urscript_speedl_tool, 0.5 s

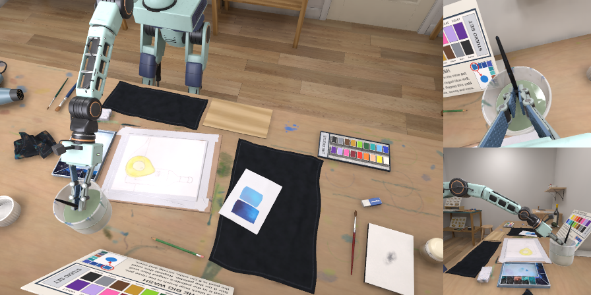R -434 828 348, -12 62 -78, -99 1 16, 8. Base. Camera 936, -1 84 55, 100 2 0

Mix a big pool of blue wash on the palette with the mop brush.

speedl(in_tool([0.039, 0.000, -0.030, 0.00, 0.00, 0.00]), a=5)
rq_move(255)
set_base([0.000, 0.000, 0.000])
